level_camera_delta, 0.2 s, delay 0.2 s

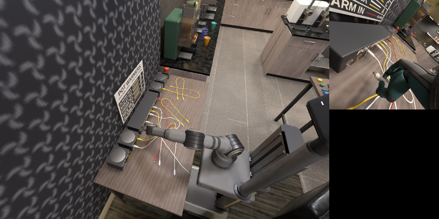R -60 968 611, -10 99 3, 31 0 95, 1, tips 15 29 90, 15 47 92, 6 38 52. Base. Camera 1850, 2 76 65, 100 -3 0

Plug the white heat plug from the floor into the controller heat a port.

R497434485503495499499t501516491i504484487
